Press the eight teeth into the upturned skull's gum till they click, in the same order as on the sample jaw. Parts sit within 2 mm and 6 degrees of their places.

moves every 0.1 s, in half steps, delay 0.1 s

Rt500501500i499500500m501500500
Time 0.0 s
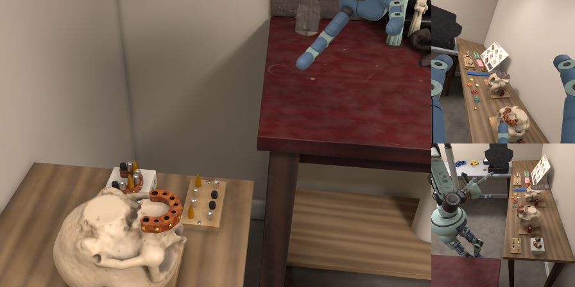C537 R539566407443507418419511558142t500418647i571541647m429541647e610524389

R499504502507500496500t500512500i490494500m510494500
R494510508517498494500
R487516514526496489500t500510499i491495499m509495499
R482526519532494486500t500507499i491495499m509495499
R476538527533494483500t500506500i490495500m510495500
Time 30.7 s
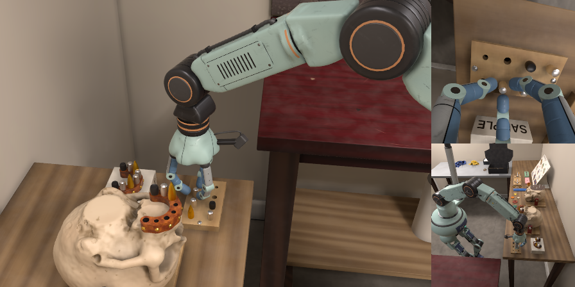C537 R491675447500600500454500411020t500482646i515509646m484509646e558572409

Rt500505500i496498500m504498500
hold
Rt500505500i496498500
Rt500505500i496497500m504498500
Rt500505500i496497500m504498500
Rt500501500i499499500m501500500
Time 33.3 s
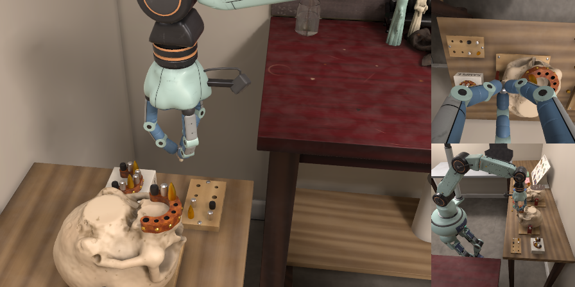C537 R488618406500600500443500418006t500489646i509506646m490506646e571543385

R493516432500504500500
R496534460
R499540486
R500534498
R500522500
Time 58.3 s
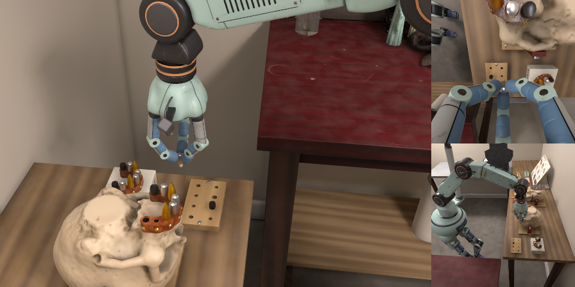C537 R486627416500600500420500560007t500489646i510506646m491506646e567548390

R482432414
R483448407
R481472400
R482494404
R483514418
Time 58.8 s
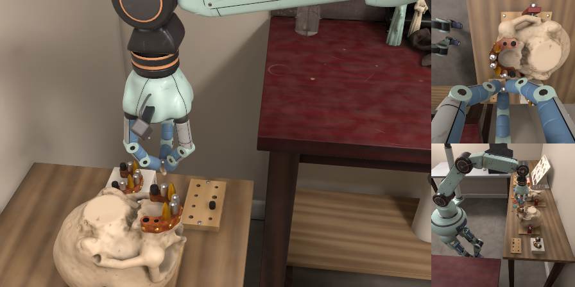C537 R482615391500600500420500560007t500489646i510506646m490506646e567545379

R487528441
R495540470
R500538492
R500528498
R500518500
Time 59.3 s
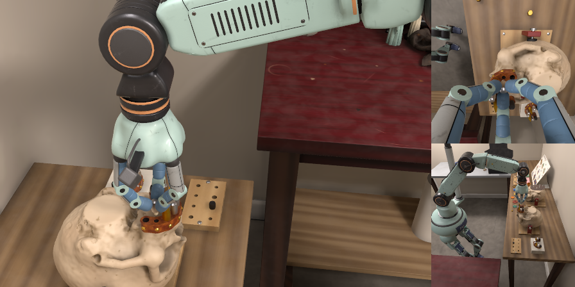C537 R480624383500600500420500560007t500489646i510506646m490506646e565546376

hold
hold
hold
R498502500
R499506502
R500514502
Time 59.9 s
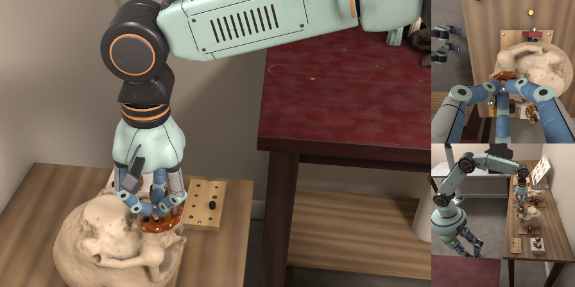C537 R480625383500600500420500560007t500489646i510506646m490506646e565547377

R500518500
R500514500
Rt500507496i492495495m509495495
Ri491495495m510495495
Rt500509496i489494494m511494494
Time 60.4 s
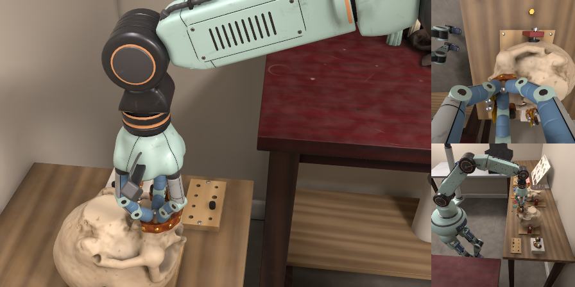C537 R480628383500600500420500560007t500489646i510506646m490506646e565547377

R500504500t500513494i485491491m516491491
R500512500t500520488i475486481m525486481
R500524500t500525483i470483474m531483474
R500532500
R498536500m531482474
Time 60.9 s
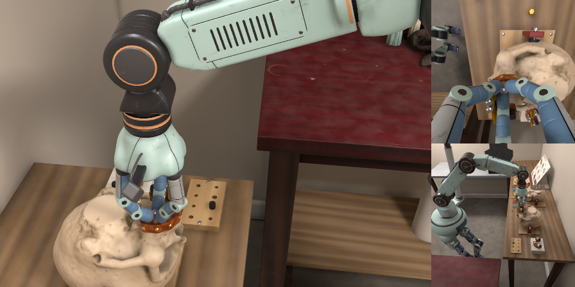C537 R480629383499600500420499560005t500490645i510506645m491505645e565547377

R498536500t500524484i470483476
R498534500
R498522500
R498508500
R498500500
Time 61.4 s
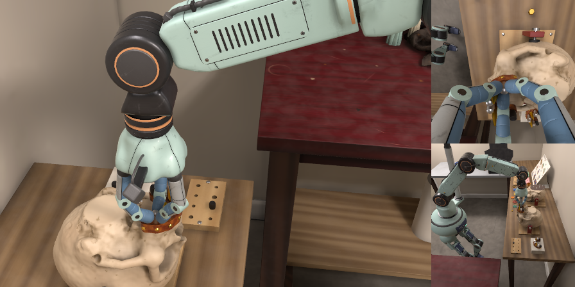C537 R480629383499600500420499560005t500491645i510505645m491505645e565547377

R498494500
R498494500
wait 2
Rt500513493i483491490m517490489
Rt500501500i499500500m501500500
R500490500t500498500i502501500m498501500
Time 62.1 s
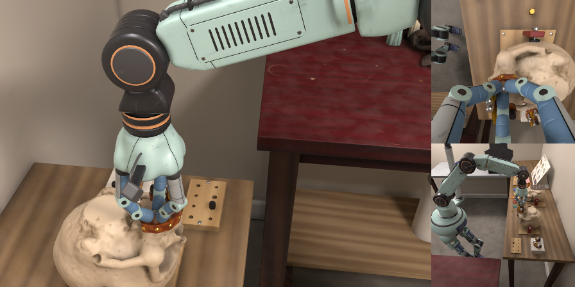C537 R480628383500600500420500560006t500489646i510505646m491505646e565547377

R500480500t500497499i503502499m497502499
R501466506500502500500t500497499i503502499
R506462515500504500500t500496500i502502500m496503500
R516468539500508500500t500497501i502501501
R522480564500514500500t500498501i502501501m497502501
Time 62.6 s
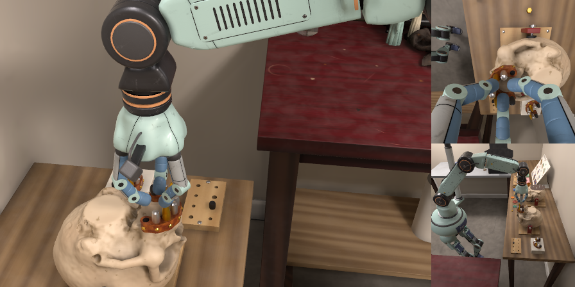C537 R481621385500600500421500562015t500484646i514508645m487508646e566546377

R529494581500518500500t500498501
R533512591500518500500i501501501
R533530589500518500500
R531548583501518498500
R530564579502518500500
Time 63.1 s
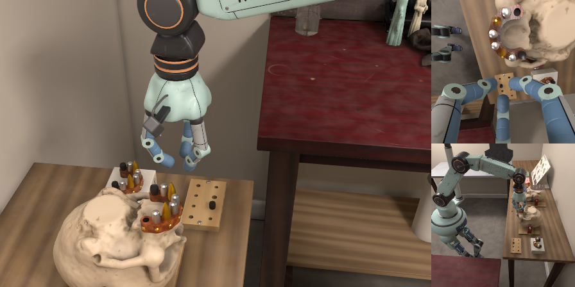C537 R490625410500600500434500575020t500482647i516509647m485509646e571544387

R527572574500518500500
R525576568500518500500
R524578564502518500500
R523582560502520500500
R520582557500520500500
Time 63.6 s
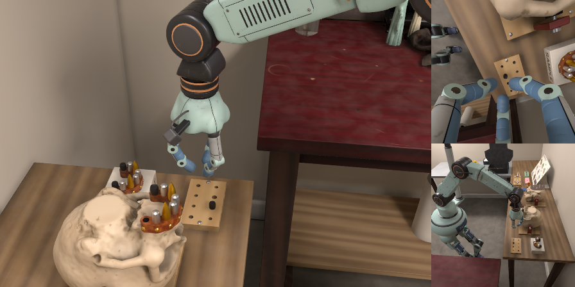C537 R496646429500600500448500586020t500482647i516509647m485509646e569549396

R519584549500518500500
R514582538502516501500
R510576522502514501500
R505568511500510500500
R501556504500504500500
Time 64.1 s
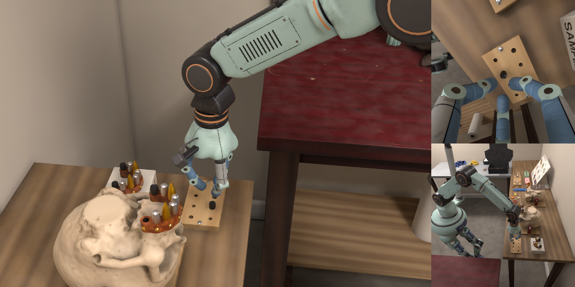C537 R499667438500600500461500592020t500482647i516509647m485509646e564558403

R500546500
R500532498
R502520500
R500508500
R500502500
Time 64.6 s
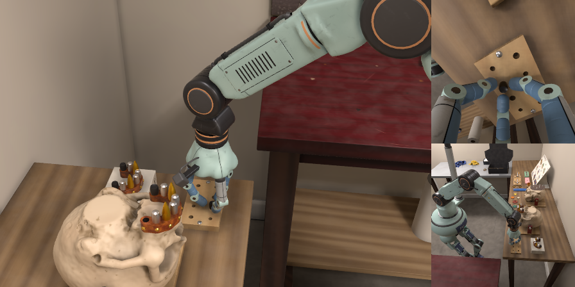C537 R500675438500600500461500592020t500482647i516509647m485509646e562562404

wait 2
Rt500505500i496498500m504498500
hold
Rt500505500i495497500m504498500
Rt500505500i495497500m504497500
Rt500503500i497499500m504497500
